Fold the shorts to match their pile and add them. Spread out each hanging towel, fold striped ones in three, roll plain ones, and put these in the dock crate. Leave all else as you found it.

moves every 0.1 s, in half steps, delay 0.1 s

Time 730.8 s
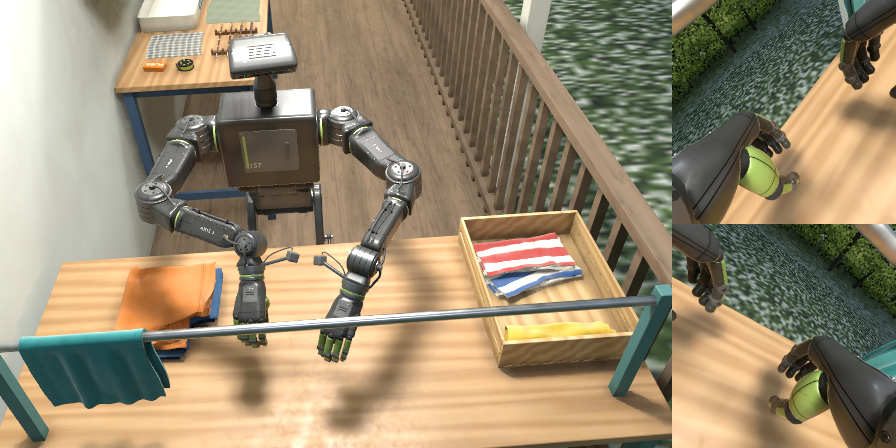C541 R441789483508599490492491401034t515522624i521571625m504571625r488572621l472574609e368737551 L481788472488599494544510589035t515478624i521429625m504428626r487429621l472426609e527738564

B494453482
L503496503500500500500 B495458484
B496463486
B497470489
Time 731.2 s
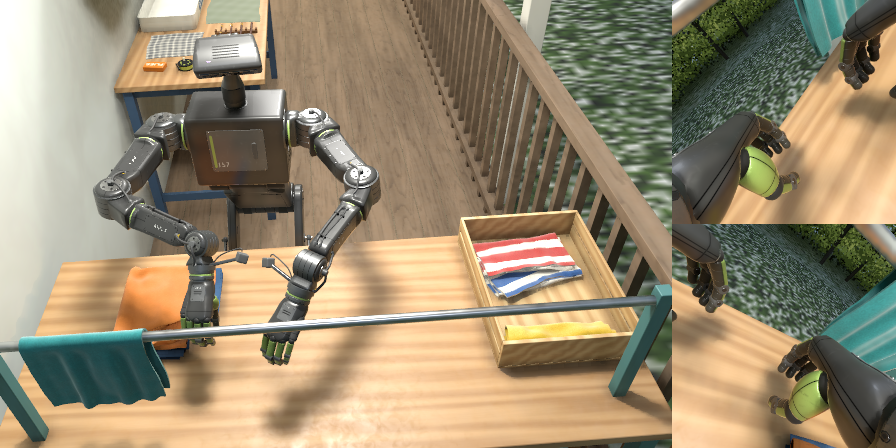C541 R413789485507599490487491401034t515522624i521571625m504571625r488572621l472574609e345737557 L452788472488599495548510587035t515478624i521429625m504428626r487429621l472426609e504738561

B498477491
L505500503 B498483494
B499489496
hold
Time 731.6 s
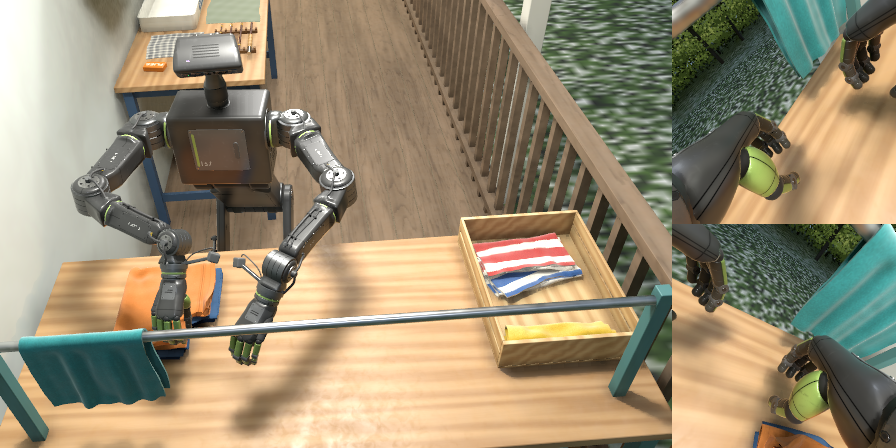C541 R400789486507599490484491402034t515522624i521571625m504571625r488572621l472574609e335737559 L438788472488599496550510586035t515478624i521429625m504428626r487429621l472426609e495738560

hold
hold
hold
hold
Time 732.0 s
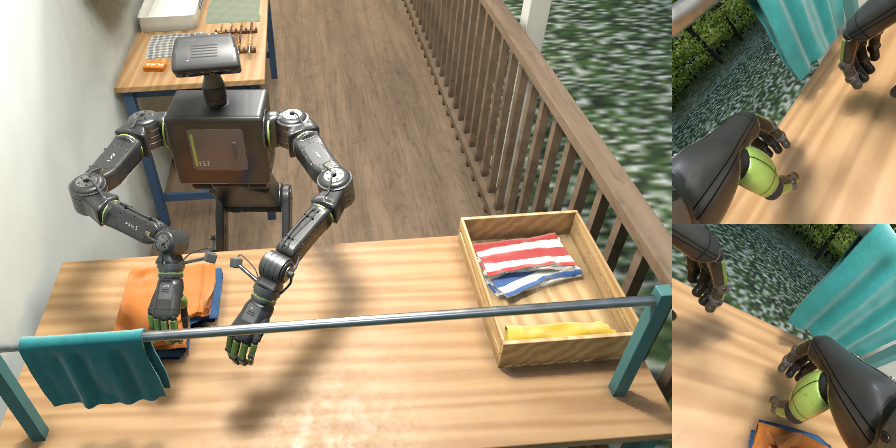C541 R400789486507599490484491402034t515522624i521571625m504571625r488572621l472574609e335737559 L438788472488599496550510586035t515478624i521429625m504428626r487429621l472426609e494738560

hold
R488494502496502495500 L495494506499496504500
R479488500495504491500 L492490509499492509500
R468484499491508486500 L489484512498488513500
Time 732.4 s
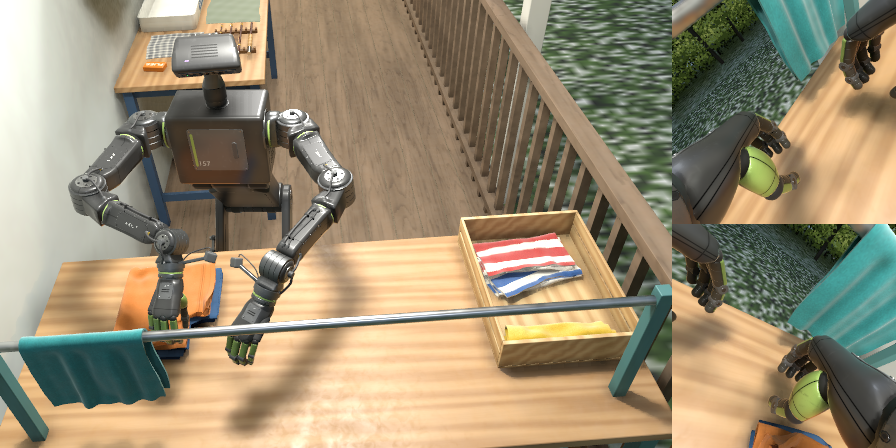C541 R397788486510599488482490402034t515522624i521571625m504571625r488572621l472574609e332738560 L437787472485599495548512587035t515478624i521429625m504428626r487429621l472426609e496737561

R460480498490510482500 L487480510498484520500
R453480498490510480500 L485480511496482522500
R455482495490510480500 L483482512496482520500
R456482495488510481500 L483482512498484520500
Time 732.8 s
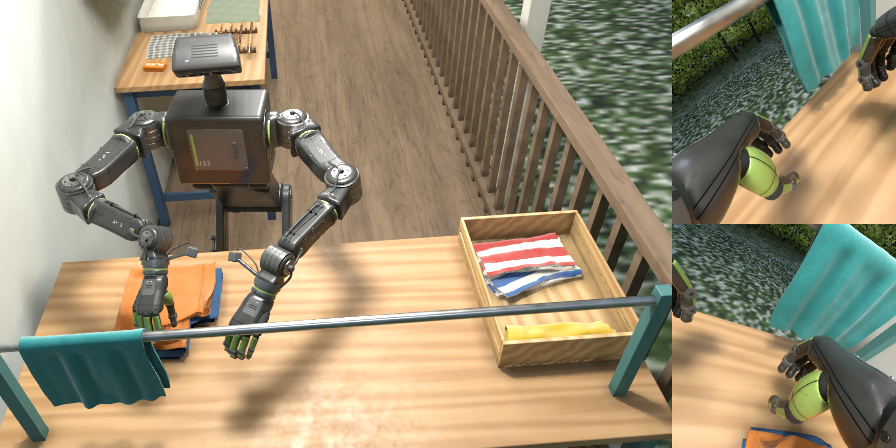C541 R390785485520596480475486404034t515522624i521571625m504571625r488572621l472574609e321739564 L434784474473596490536519591035t515478624i521429625m504428626r487429621l472426609e501736563

R458482494488510481500e457506522 L484482509498484520500
R458482494490510480500 L484484509496482520500
R459484496490510480500 L482482510496482522500
R459486496490510480500 L482484510498482521500
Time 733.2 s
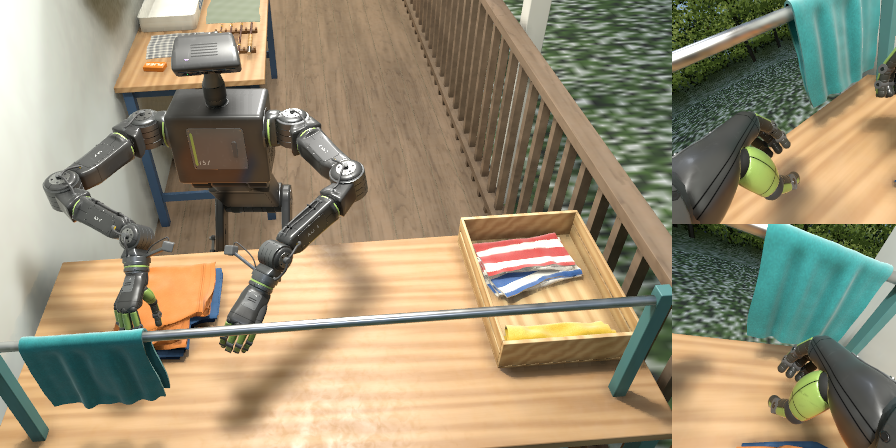C541 R380781482534589469464482409034t515522624i521571625m504571625r488572621l472574609e312741569 L430780475458589483518526595035t515478624i521429625m504428626r487429621l472426609e504735565

R460482494488510481500 L481484508498484521500
R458484494488510481500 L481486508496484522500
R460484494488510481500 L481488506496482522500
R462486493490510480500 L481486506498482520500
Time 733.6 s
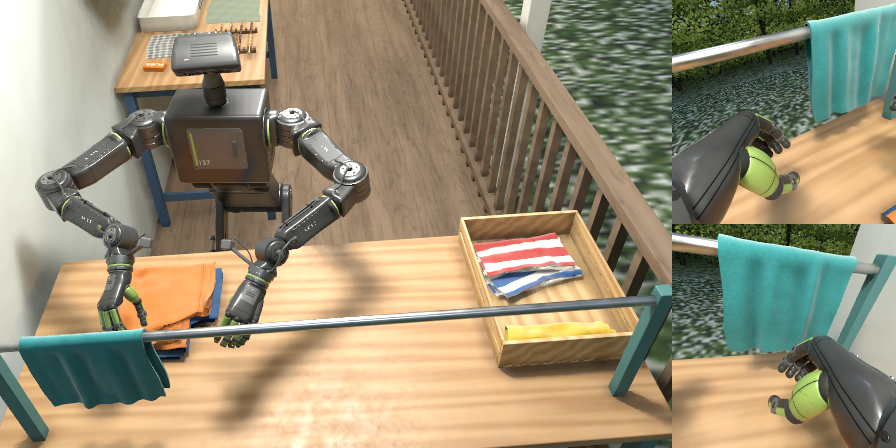C541 R373778480542581460455480413034t515522624i521571625m504571625r488572621l472574609e304745574 L426777476449582476504530595035t515478624i521429625m504428626r487429621l472426609e505740566

R462486493490510480500 L480488504498482520500
R462488493488512481500e479514519 L480488504496482522500
R464486492488510481500e480510517 L480488504496482522500e491532499
R465488494490510480500 L480488502498484520500e489530497
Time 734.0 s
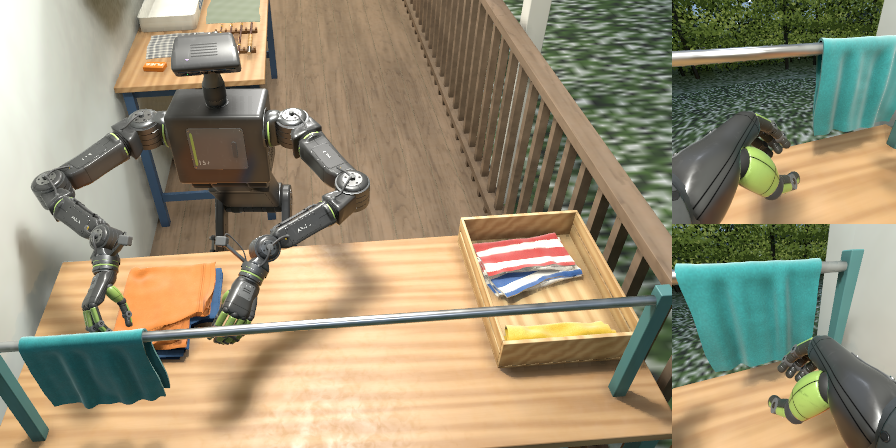C541 R365775478550570450445480419034t515522624i521571625m504571625r488572621l472574609e299748578 L421775476440573467486531594035t515478624i521429625m504428626r487429621l472426609e504748566

R464486492490510480500 L479486500498484520500e482536495
R466488492488510481500 L477492501496482522500e480538496
R464488490488512481500 L479490500496482522500e477536494
R465490490488512481500 L479488500496482520500e475536495
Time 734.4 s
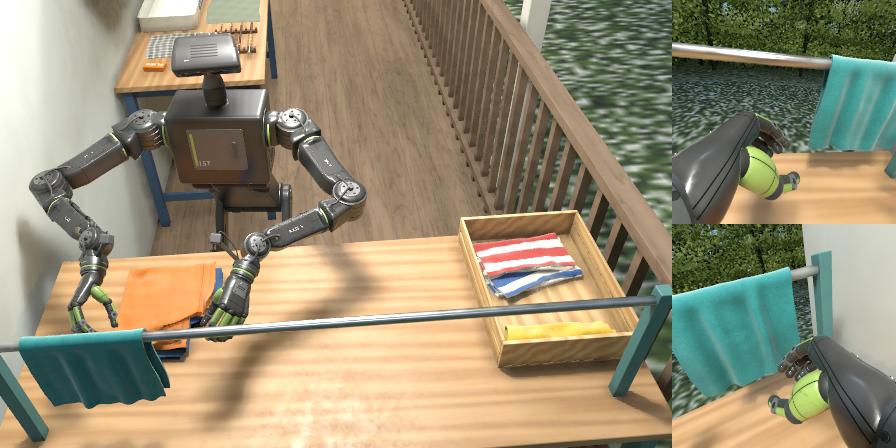C541 R357772475555558440437483425034t515522624i521571625m504571625r488572621l472574609e296752582 L416772476434562457469529590035t515478624i521429625m504428626r487429621l472426609e501755565

R467490489490510480500 L477490499496482520500
R467488489490510480500 L476490497496482522500
R469490489488510481500 L478492496498482521500
R470490491488510481500 L478492496498484520500
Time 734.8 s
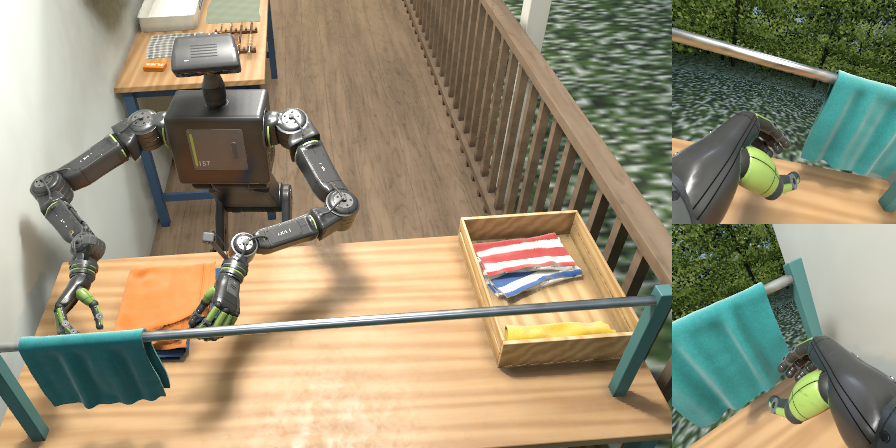C541 R350770472558544431429487431034t515522624i521571625m504571625r488572621l472574609e295756585 L411769474432550447453525585035t515478624i521429625m504428626r487429621l472426609e494763564

R469490489488510481500 L476490497496484520500
R469490487488512481500 L475492495496482520500
R473490487490510480500 L475492495496482520500
R475490487490510480500 L475492493496482522500e451518492
